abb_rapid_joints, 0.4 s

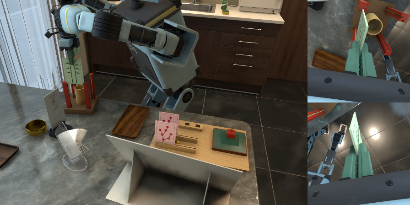R joints 145 55 -94 123 115 -97 40, 380 -235 352, 0 0 -100, 49 -87 -1, 2. L joints 138 11 -100 94 111 -83 47, 451 -13 294, 1 -1 -100, -54 -84 0, 2. Torso joints 421. Base. Camera 687 1150 783, -44 -72 -53, -87 50 3
T_ROB_R: MoveAbsJ [144.7,55.4,-94.3,123.3,115.5,-97.4,39.8], vmax, fine, tool0;
T_ROB_R: g_MoveTo 2.2;
T_ROB_L: MoveAbsJ [137.6,10.8,-100.0,93.9,111.5,-83.0,47.2], vmax, fine, tool0;
T_ROB_L: g_MoveTo 2.2;
Set_torso [421.2];
Set_base [0.0,0.0,0.0];

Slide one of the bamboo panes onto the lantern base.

T_ROB_R: MoveAbsJ [144.6,55.4,-94.3,123.3,115.5,-97.3,39.8], vmax, fine, tool0;
T_ROB_R: g_MoveTo 0.0;
T_ROB_L: MoveAbsJ [133.0,10.1,-105.6,96.4,106.4,-76.0,49.1], vmax, fine, tool0;
T_ROB_L: g_MoveTo 0.5;
Set_base [-0.1,0.1,0.0];
